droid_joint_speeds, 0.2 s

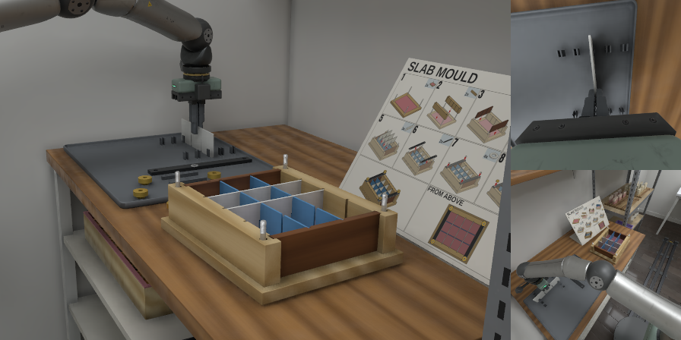R joints -2 71 33 47 -33 69 -63, 726 174 56, -1 0 -100, 100 0 -1, 2. Torso joints 584. Base. Camera 123 -1202 400, 47 84 -29, 88 -48 2

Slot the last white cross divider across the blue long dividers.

[0.01, -0.13, 0.02, 0.01, 0.04, 0.12, -0.01, 1.00, 0.000, 0.000, 0.000, 0.00]
